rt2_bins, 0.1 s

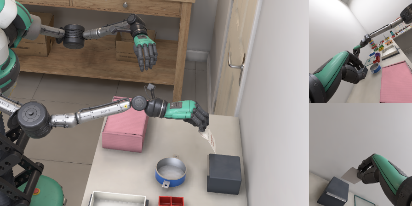R 832 -247 1127, 67 1 -75, 75 0 67, 0, tips 15 43 123, 21 55 124, 4 56 123, -13 52 121, -28 54 109. L 606 66 1125, 20 -61 -77, -25 73 -64, 14, tips 15 -32 125, 21 -61 125, 4 -61 125, -13 -62 122, -27 -64 109. Base. Camera 725 -1425 2095, -3 79 -61, 99 9 6

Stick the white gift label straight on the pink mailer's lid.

0 115 138 126 128 128 128 255 128 128 128 128 128 128 128 128 128 128 128 128 128 128 128 128 128 114 128 128 128 216 128 128 128 128 128 128 128 128 128 128 128 128 128 128 128 128 128 128
